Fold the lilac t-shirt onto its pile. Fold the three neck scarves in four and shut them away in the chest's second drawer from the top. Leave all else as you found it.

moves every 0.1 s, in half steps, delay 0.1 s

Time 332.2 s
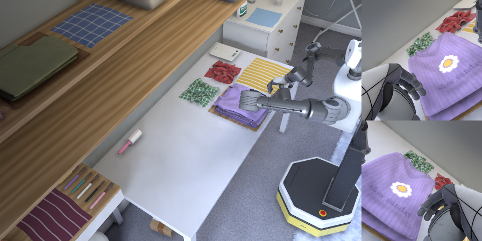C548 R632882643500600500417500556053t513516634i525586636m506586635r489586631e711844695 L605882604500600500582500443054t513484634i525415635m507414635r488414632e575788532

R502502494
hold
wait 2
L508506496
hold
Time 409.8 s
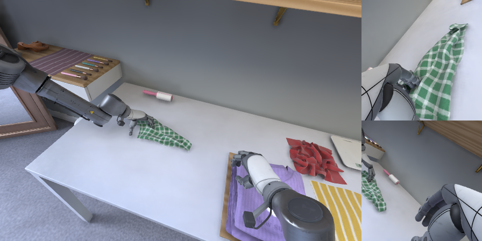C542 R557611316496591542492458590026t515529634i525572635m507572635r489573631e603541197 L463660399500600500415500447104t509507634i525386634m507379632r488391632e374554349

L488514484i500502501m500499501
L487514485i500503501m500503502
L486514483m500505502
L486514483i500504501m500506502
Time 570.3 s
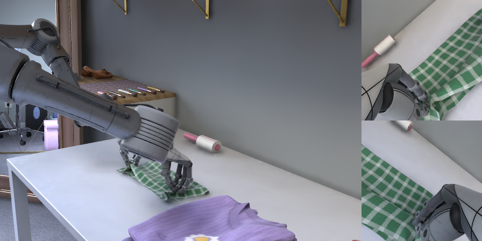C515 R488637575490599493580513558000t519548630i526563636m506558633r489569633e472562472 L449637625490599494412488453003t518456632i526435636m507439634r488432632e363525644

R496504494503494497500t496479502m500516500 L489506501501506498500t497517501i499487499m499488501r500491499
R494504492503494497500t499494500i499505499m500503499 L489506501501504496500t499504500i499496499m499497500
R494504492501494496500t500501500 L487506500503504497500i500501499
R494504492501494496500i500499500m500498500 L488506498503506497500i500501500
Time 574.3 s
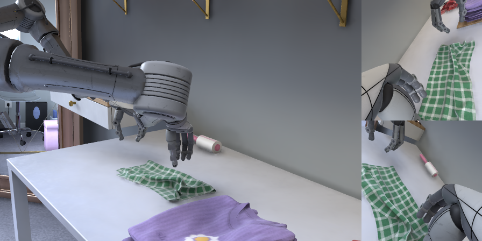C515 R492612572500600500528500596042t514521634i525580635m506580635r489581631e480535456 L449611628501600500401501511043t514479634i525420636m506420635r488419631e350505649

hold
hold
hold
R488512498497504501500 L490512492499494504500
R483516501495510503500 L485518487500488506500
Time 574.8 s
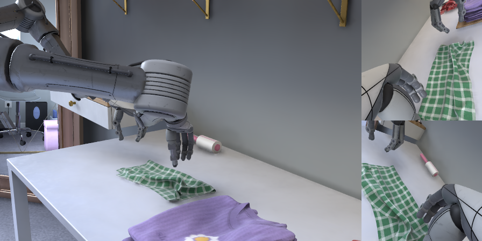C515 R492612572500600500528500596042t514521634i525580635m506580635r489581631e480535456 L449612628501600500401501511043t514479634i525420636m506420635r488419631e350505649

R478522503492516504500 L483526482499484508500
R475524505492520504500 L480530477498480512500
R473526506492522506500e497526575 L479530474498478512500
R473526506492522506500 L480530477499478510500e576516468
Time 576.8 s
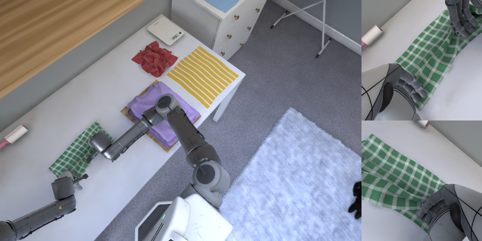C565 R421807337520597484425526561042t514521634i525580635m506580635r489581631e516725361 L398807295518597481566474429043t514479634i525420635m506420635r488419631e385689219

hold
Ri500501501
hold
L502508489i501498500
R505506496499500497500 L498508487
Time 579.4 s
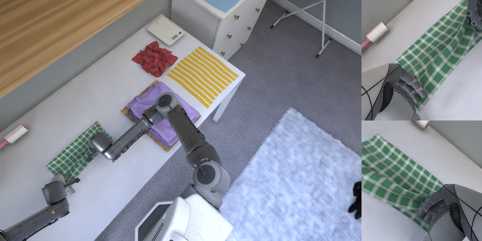C565 R422803336520597483425526561044t514521634i526583636m506580635r489581631e516724362 L390807291517597482566475429043t514479634i525420636m506420635r488419631e383690212

R515486517503494502500i499498500
R520494529503494502500
R520494532502494504500
R520494532502494504500 Li501496501
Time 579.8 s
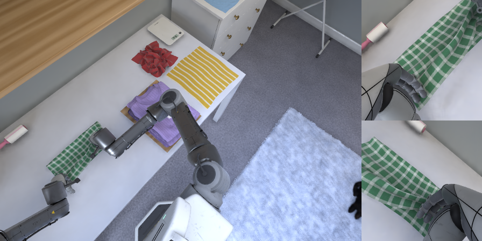C565 R425800341518597486422523559043t514521634i525580636m506580635r489581631e520721364 L390807291517597482566475429043t514479634i525420635m506420635r488419631e383690212

R519494531503494502500
R519494531505494503500
R519496531504494505500e496496500
R520496529502494504500
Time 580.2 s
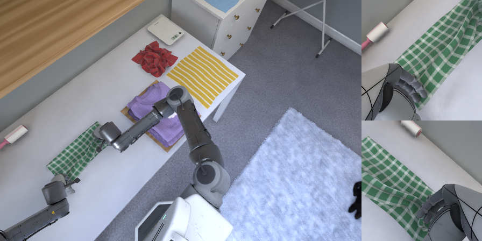C565 R428797348515598489419518556042t514521634i525580636m506580635r489581631e528719367 L390807291517597482566475429043t514479634i525420636m506420635r488419631e383690212

R519494531502494504500
R517496525503496502500 Li500496500
R513498517503496502500
R509502508
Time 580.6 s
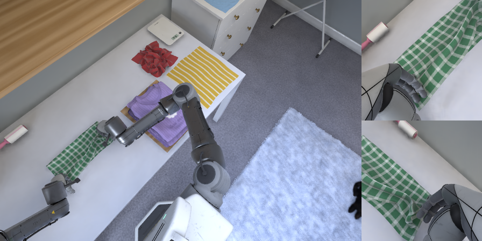C565 R431796355512599492416514553042t514521634i525580636m506580635r489581631e534716370 L390807291517597482566475429043t514479634i525420635m506420635r488419631e383690212

hold
hold
R496504495500498500500t500499501i500502500m500502501r500502500
R490504494502494501500t499495501i500505500m500505501r500505500
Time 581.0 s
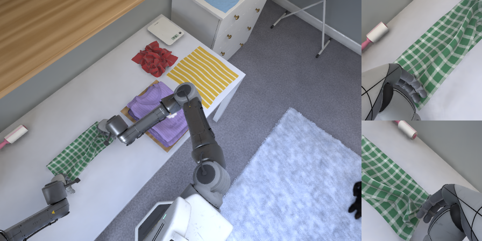C565 R431796356511599492416514552043t514521634i525580636m506580635r489581631e536716370 L390807291517597482566475429043t514479634i525420635m506420635r488419631e383690212

R483506494502488501500t499492500i500508500m500508500r500508500
R478508493502484504500t498490500i500510500m500510500r500510500
R476508492502484504500t499491500i500509500m500508500r500509500
R478508491502484504500t499495500m500505500 Li500496501
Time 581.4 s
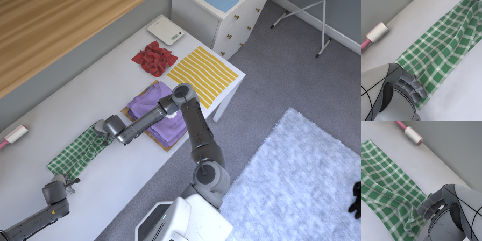C565 R427796356510599495411511544062t512512634i525590636m506590636r489591632e533716369 L390807291517597482566475429043t514479634i525420635m506420635r488419631e383690212

R476508492502484504500
R476508492502484504500
R476508492501484506500
R478510491501484506500 Li501496501
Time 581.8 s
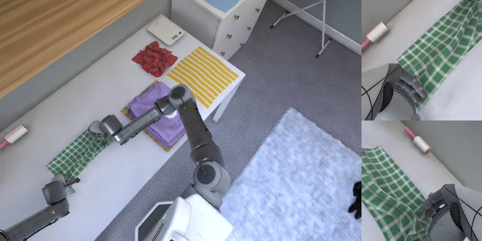C565 R420797355507600497406507533069t512508634i525594636m506594636r489594632e530717368 L390807291517597482566475429043t514479634i525420635m506420635r488419631e383690212

R479510492502484504500
R480510490502484504500
R480514490501486503500
R480520490501488503500
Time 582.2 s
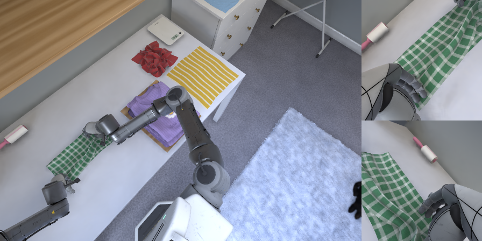C565 R414798354503600499402503521069t512508634i525594636m506594636r489594632e527718367 L390807291517597482566475429043t514479634i525420636m506420635r488419631e383690212

R483522489500488504500
R485522490500488504500 Li500496500
R487524490501490503500
R494528491502492501500
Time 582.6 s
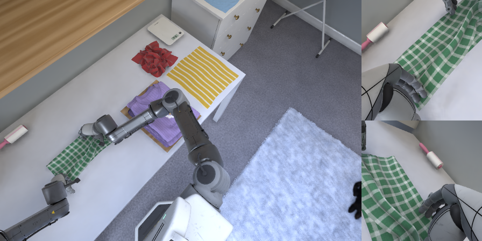C565 R409802353500600499401500512069t512508634i525594636m506594636r489595632e523721365 L390807291517597482566475429043t514479634i525420636m506420635r488419631e383690212

R501532491500496500500e444514472
R506534490
R509530494
R509524494
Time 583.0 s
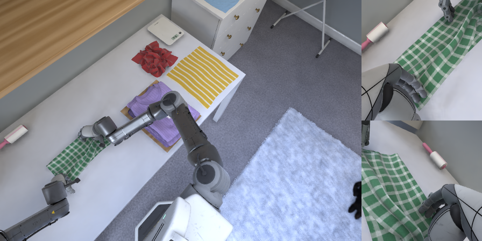C565 R408807352499600500401499510069t512508634i525594636m506594636r489594632e521724364 L390807291517597482566475429043t514479634i525420635m506420635r488419631e383690212

hold
R507510493
hold
Li501496501
Rt500498500i500502500m500502500r500502500
R511510493t499494500i500505500m500506500r500505500
R514508492t498489499i500509500m500509500r500508500
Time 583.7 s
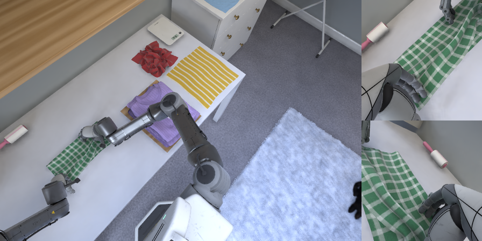C565 R407809353499600500401499510070t512508634i525594636m506594636r489595632e521725363 L390807291517597482566475429043t514479634i525420636m506420635r488419631e383690212

R515508491t498486499i500510500m500510500r500510500 Li500495500
R514508492t498486499i500510500m500510500r500511500
R514508492i500508500m500510500r500510500
R512508491t500497500i500505499
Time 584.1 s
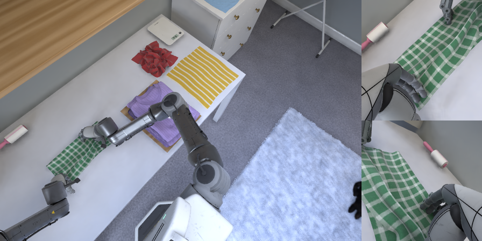C565 R409809353498600500401498510098t509492633i525607636m506606636r488607632e522726363 L390807291517597482566475429043t514479634i525420635m506420635r488419631e383690212

R512508491
R514508492
R514508492
R512508491
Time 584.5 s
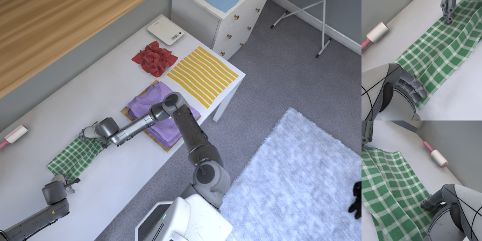C565 R410809352498600500401498510103t509489633i525609636m506613636r488613632e524726364 L390807291517597482566475429043t514479634i525419635m506420635r488419631e383690212

R512508491 Li500496501
R512508491
R512508491
R514508492
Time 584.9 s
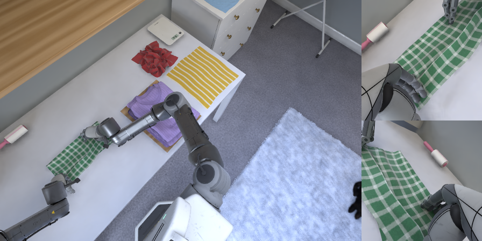C565 R411809352498600500401498510103t509489633i525609636m506613636r488613632e525726364 L390807291517597482566475429043t514479634i525420635m506420635r488419631e383690212

hold
hold
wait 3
R506508494
Li501496500
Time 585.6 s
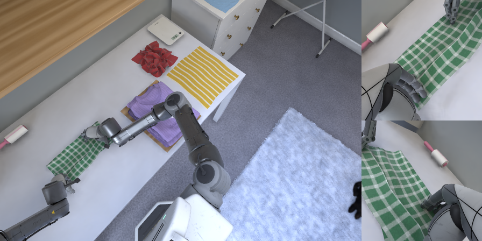C565 R412809352498600500401498510103t509490633i525609636m506613636r488613632e526726364 L390807291517597482566475429043t514479634i525420636m506420635r488419631e383690212

hold
hold
R507500493t501504501m500499500r500499500 L504496490t500501500i500495501m500499501r500499500
R507490493t501507501i500499500m500495500r500496500 L504484490t499504500i500491501m500495501r500495500
R507480493t501509501i500496500m500492500r500492500 L505472492497504501500t499505500i500495500m500494500r500495500
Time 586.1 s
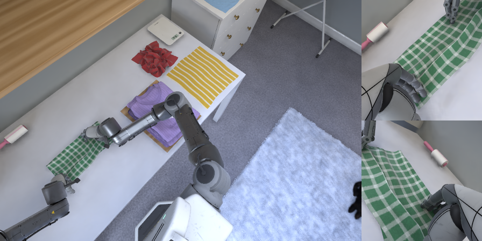C565 R412808352498600500401498510103t509491633i525609636m506613636r488613632e526726364 L390806291517597482566475429045t514479634i525417636m506420635r488419631e383689212

R509474494t502510500i500493499m500490500r500490500 L509466489500510500500i500500499
R512474491499492497500t502510500m500490500r500490500 L513472487502520501500
R515478491499486497500t502510500i501498498m500490500r500490500 L515484483503528502500
R520482491499482497500t502509500i501497499m500490500r500490500 L516490482505532503500e504500519
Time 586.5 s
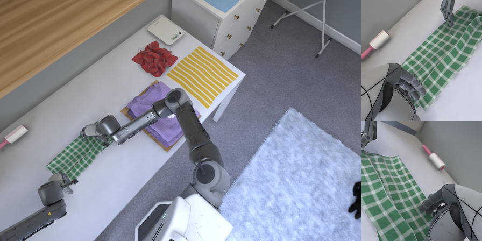C565 R412802352498600500400498508080t511504634i524600636m506601636r489601632e526721366 L391798290515597482560476423054t513484634i525414635m506414635r488414631e382684208

R522486490499480497500t502510500i500493500m500489500r500490500 L518490483505532503500
R523486493501476498500t501503500i500490500m500495500r500496500e449450494 L518490483505532503500
R521482492504474498500t500503500i500489500m500495500r500495500e441446492 L518492483506532501500
R519480493506474499500t500506499i500497500m500497499 L516492482506532501500
